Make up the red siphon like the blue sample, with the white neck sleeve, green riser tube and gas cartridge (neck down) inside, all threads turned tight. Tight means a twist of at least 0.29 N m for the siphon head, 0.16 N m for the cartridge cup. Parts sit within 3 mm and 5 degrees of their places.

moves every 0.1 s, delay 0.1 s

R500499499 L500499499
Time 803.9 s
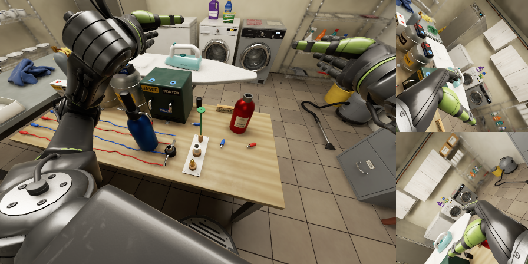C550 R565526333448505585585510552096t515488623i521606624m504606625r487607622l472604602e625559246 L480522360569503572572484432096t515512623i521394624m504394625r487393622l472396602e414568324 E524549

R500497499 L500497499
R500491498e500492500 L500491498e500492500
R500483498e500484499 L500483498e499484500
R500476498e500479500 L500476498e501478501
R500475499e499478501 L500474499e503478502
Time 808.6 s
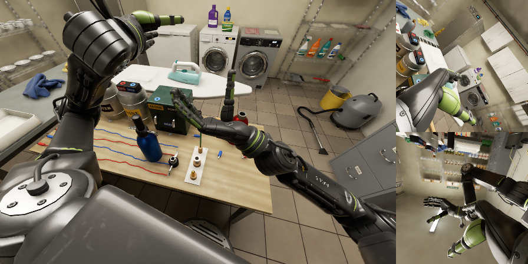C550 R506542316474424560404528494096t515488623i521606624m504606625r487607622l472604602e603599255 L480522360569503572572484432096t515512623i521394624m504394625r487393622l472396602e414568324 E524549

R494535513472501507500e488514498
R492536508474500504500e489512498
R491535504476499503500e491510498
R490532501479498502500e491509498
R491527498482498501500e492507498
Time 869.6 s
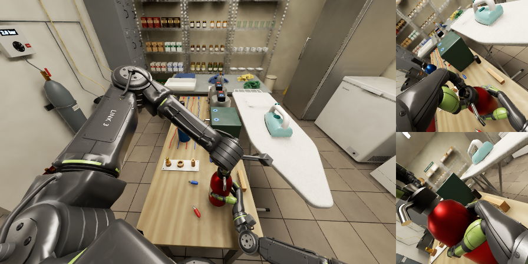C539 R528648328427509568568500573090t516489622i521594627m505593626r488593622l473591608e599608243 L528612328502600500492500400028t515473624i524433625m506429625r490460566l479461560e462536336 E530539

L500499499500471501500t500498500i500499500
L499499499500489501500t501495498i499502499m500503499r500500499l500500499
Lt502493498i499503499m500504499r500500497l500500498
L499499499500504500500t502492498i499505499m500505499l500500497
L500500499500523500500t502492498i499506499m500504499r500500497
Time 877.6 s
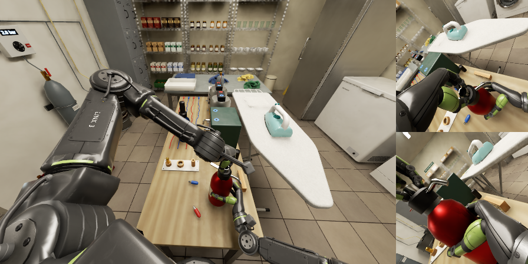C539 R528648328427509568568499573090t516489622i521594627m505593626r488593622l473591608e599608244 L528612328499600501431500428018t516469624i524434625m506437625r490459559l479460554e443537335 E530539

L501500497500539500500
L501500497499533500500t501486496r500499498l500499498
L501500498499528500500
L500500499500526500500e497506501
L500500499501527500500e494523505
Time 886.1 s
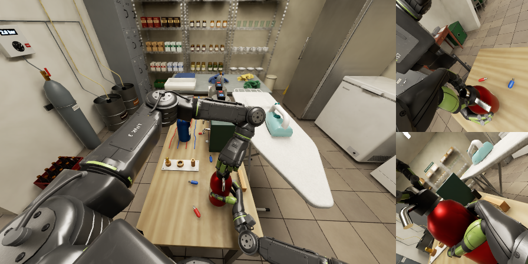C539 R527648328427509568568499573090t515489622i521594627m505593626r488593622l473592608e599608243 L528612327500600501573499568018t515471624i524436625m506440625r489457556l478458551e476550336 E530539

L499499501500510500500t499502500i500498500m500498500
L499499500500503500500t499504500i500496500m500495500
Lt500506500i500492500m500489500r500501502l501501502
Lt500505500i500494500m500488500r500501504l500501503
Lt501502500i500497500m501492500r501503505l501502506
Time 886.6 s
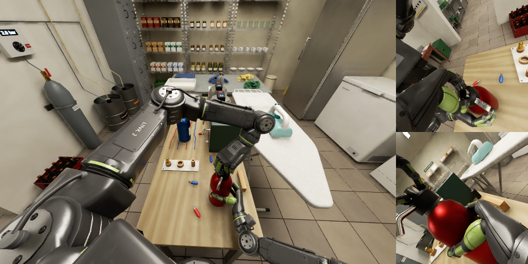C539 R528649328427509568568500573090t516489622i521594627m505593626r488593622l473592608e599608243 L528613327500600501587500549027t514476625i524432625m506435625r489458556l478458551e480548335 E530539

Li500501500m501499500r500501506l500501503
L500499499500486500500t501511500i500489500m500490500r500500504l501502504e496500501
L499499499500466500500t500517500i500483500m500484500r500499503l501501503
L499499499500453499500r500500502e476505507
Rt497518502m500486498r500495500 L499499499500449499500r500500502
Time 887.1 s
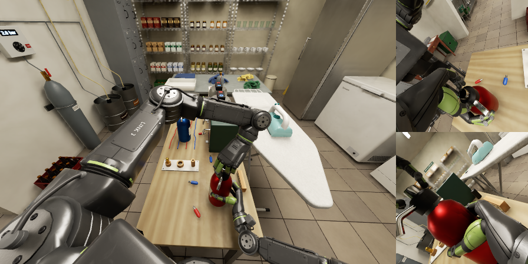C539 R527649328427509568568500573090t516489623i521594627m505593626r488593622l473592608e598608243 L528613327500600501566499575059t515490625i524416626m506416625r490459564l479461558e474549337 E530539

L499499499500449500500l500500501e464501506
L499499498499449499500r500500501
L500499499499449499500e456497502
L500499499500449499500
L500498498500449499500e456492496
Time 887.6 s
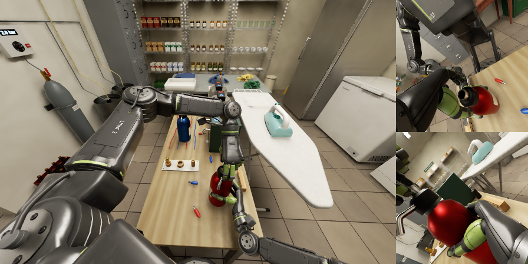C539 R528648328427509568568500573090t516489623i521594627m505593626r488593622l473592608e599608243 L528613327500600501486499599068t515495625i524412625m506412625r490459566l478461559e457548338 E530539

L500498498500449499500
L500499498500451499500e465484491
L500499498499454499500
L501498498499459499500
L501498498500470500500e497471491
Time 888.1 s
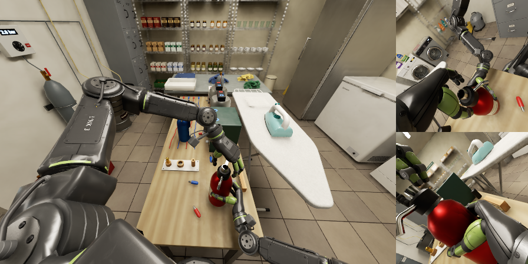C539 R528648328427509568568500573090t516489623i521594627m505593626r488593622l473592608e599608243 L528613328500600501412499548068t515495625i524412625m506412625r490459566l478461559e437541335 E530539

L501499498500479500500
L501499498500482500500
L501499498499482500500
L501499498500482500500
L500499498500483500500e516474491
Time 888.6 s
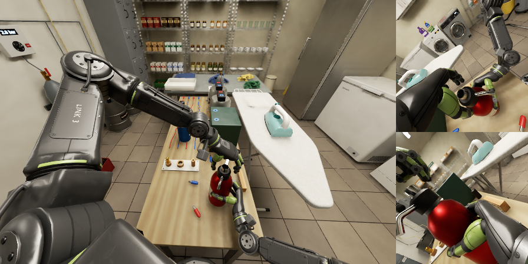C539 R528648328427509568568500573090t517489623i521594627m505593626r488593622l473591608e599608243 L528613328500600500400500505068t515495625i524412625m506412625r490459566l478461559e439526330 E530539

L500499497499483500500e501498499
L500500498499482500500e490518507
L500499499500482500500e488525510
L500498500501482500500e491524509
L500499500500481500500e496524508
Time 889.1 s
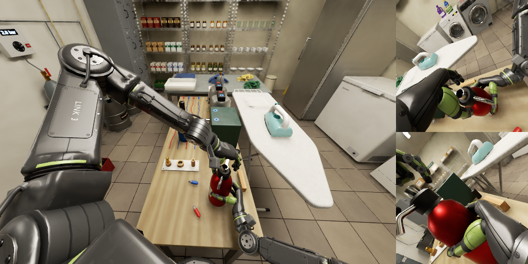C539 R528648328427509568568500573090t517489623i521594626m504593626r488593622l473591608e599608243 L528613327500600500404500473068t515495625i524412625m506412625r490459566l478461559e439526330 E530539

L501500499500471500500e503529511
L501499499500459501500e518525513
Rt495518502m500486499 L500499499500452500500
L501499499500450500500e549500506
L501500499500449501500
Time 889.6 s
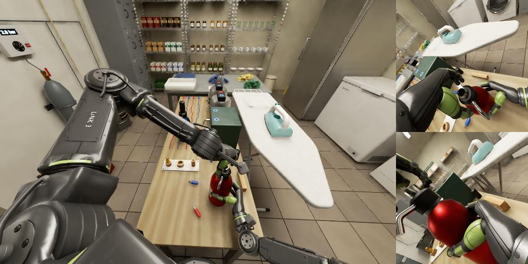C539 R528648328427509568568500573090t517489623i521594627m504593626r488593622l473591608e599608243 L528613327501600500438500422068t515495625i524412625m506412625r490459566l478461559e445537335 E530539

L500499499500448501500e555499499
L500499499500448501500e552496495
L500499499500449501500
L499500499500449501500e538503493
L499500499500449501500e534493489
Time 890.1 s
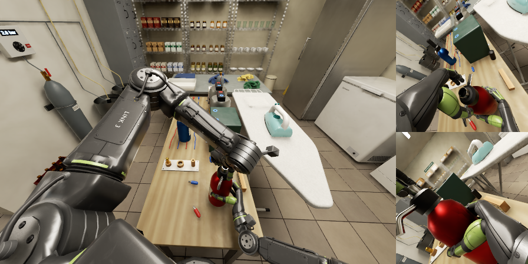C539 R528648328427509568568500573090t516489623i521594626m504593626r488593622l473591608e598608244 L528613328501600500528500404068t515495625i524412625m506412625r490459566l478461559e471537335 E530539

L500504499500464501500e527487488
L500510499500485500500t500499500i500503500m500502500e515494493
L499515499t500496500i500505500m500505500
L499516500500500500500i500505500
L499510500t500496500i500505500m500505500
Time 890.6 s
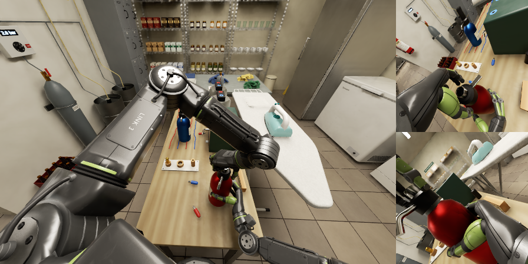C539 R527648328427509568568500573090t516489623i521594626m504593626r488593622l473591608e598608244 L528617327500600500572500431065t515494625i524415625m506413625r490459566l478461559e482535331 E530539

L500504499t500496500i500505500m500505500
Li500505500m500505500
Lt500496500i500505500m500505500
Lt500496500i500499500m500505500
Lt500496500i500499500m500505500
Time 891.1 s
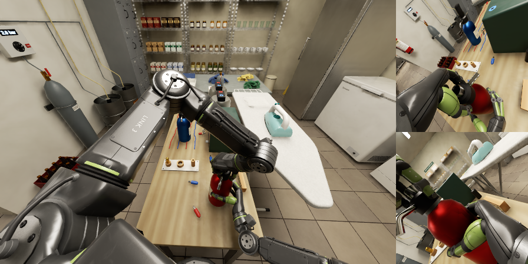C539 R528648328427509568568500573090t517489623i521594626m504593626r488593622l473591608e599608243 L528620327500600500572500431053t515488625i524421625m506421625r490459566l478461559e483537331 E530539

Rt494518502l501497501 Lt500496500m500500499
L500499499500501500500t500494499i499505500m500504499
L500499499500514500500t501484498i499510499m500509498r500500497l501499498
L499499499500533500500t502476495i499514498m500514496
L499499499500545500500t501476495m500514496r500500497l501500497e479487503
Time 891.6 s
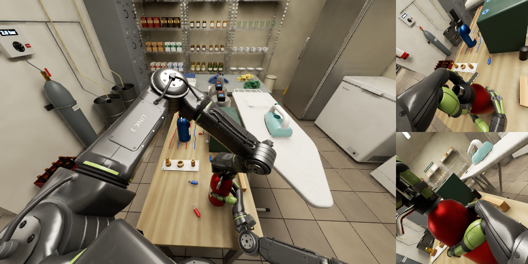C539 R528648328427509568568500573090t516489623i521594626m504593626r488593622l473591608e598608243 L528620327500600500561500421048t516485624i524422625m506423625r490459564l479461558e482536331 E530539

L499499499500548500500t501474494i499514498m500515496r500500497l501500498
L500499498500548500500t500474494l500500498
L500499498500548500500r500500497l500500498e463492504
L500499498500548499500r500500497l500500498e454500505
L500499498500547499500e444517508
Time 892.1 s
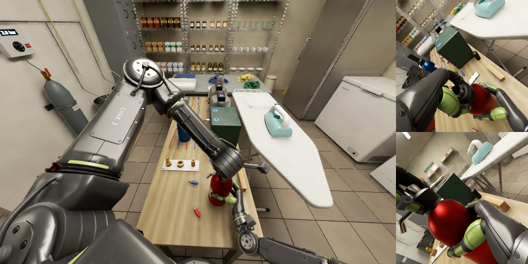C539 R528648328427509568568500573090t516489622i521594626m504593626r488593622l473592608e599608243 L528620328500600500476500403046t515484624i524422625m506423625r490459560l479460555e467531334 E530539

L500498498501534499500r500499497l500499498e457521506
hold
L502499498500503500500
L502498498i498515497r500499498l500499498
hold
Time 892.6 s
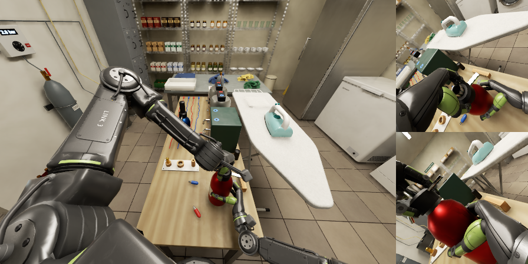C539 R528648328427509568568499573090t515489622i521594626m505593626r488593622l473592608e599608243 L528620327500600500440500420046t515483624i524422626m506423625r490459557l478459552e451536336 E530539

hold
L500499499500510500500
L500499498500524500500e475509499
L500499498500532499500e467513498
Rt496518502l499496501 L500499498500535499500e470512497
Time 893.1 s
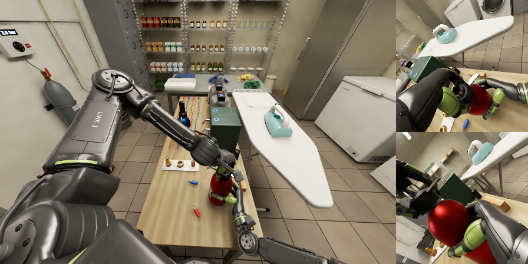C539 R528648328427509568568499573090t515489622i521594627m505593626r488593622l473592608e599608243 L528620327500600500423500436046t515484624i524422625m506423625r490458556l478459551e445537336 E530539

L500499498500536500500e476509497
L501499498500536500500
Rt497518502l500497501 L502499498500530499500e497493497
L502498497500522499500t496475495r499499500e498500499
L501498497500516499500t493475494e496509501
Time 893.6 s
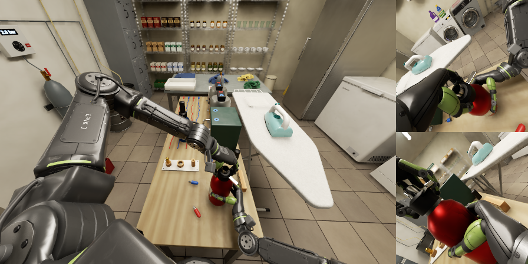C539 R528648328428509569569499572090t515489622i521594626m505593626r488593622l473592608e599608243 L528620328500600500401500490046t521484624i523422625m505425625r490458556l478459551e436539334 E530539

L501498497500514499500e496513502
L501498497500512499500t490475494i500514498m501513496
L501498496500509500500t489474494
L501498496500506500500t488474494
Rt498518502 L501498496500504500500
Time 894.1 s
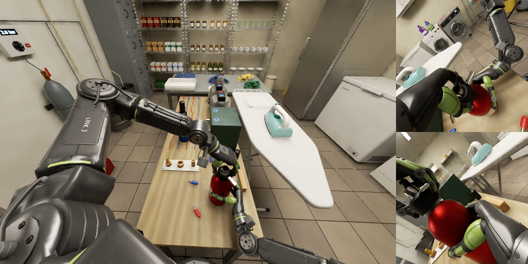C539 R528648328428509569570499572090t515489622i521594626m505593626r488593622l473592608e598609243 L528620328500600501400500508045t522484624i523423625m505425625r490457556l478459551e434543334 E530539

Lt486474494
hold
Lt485474493
L500499496500497500500e500503500
L500499496500490501500t492477495i500512498m501512496e498505500
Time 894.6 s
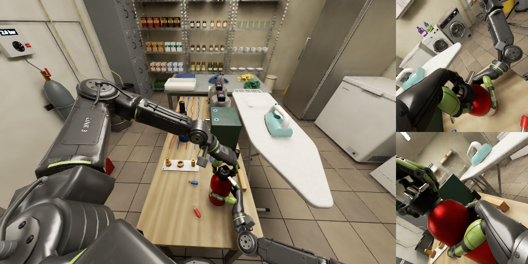C539 R528648328429509570570499572090t516489623i521594626m505593626r488593622l473592608e598609243 L528620328501600501400500508046t520484625i523423625m505425626r490457556l478459551e434543334 E530539

L500498496500491501500t494489498i500505499m501506498e498507501
Lt503500500i500499500m500501500e499504501
Lt503503500i499497500m500498500
Lt503505500i499495500m500496500
Lt500507500i500491500m500490500r500502502l500501501
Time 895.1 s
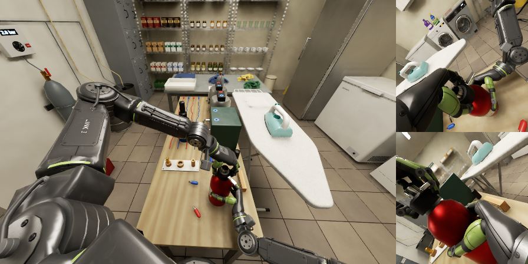C539 R528648328428509568569499573089t516489623i521594626m504593626r488593622l473592608e598609243 L528620327500600501400500498050t520487625i523421625m505422626r490457556l478459551e433545334 E530539

L501500498500500500500t497506500i501494500m501492500r500502506l501502505
Lt496503500m501495500r500500505l500501504
Lt496500500r500501503l501501503
L500499499m501501500r500500502l500500502
Lr500500502
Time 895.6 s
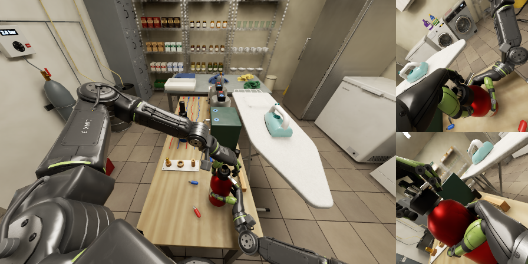C539 R528648328427509568568500573089t516489623i521594626m504593626r488593622l473592608e599608243 L528620327500600501400500498063t516492625i524414626m506414626r490459561l478461555e433545335 E530539

Lr500500502l500500502
Lr500500502
Lr500500502l501500502
L500494499r500500502
L500488499t500498500i500502500m500503500r500501502l501500502
L500477499t500489500i500512500m500512500
L498467501t500489500m500513500
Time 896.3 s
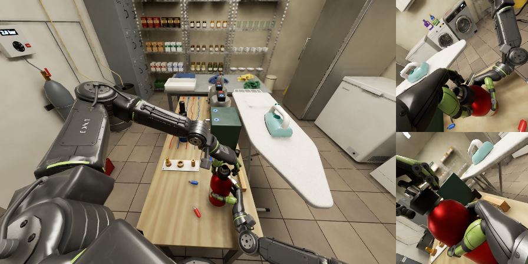C539 R528648328427509568568500573089t516489623i521594626m504593626r488593622l473592608e599608243 L528618327500600501400500498062t515492625i524415625m506415626r490459565l479461559e432544334 E530539

L493466509502500500500t500489500i500512500m500507500
L485471518504500500500t500497500m500505500e481491490
L477482527505500500500t500497500i500503500e477499489
L470494533506500500500t500500499i500502499m500503499e472507488
L466505536507500501500t500491498i499504499m500505498r500500499l500500499
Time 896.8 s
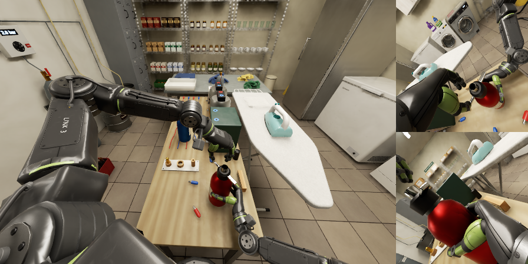C539 R528648328427509568568500573089t516489623i521594626m504593626r488593622l473592608e599608244 L522603336500600505400501498037t516480625i524429626m506428626r490460566l479461560e423540330 E530539

L464513535508499501500t499498500i500499500m500500499r500499500l500501500
L464520531508499500500m500499500
L465524528507500500500i500498501r500500501l500500501
L464528525507500501500t500501500
L464530523507500501500
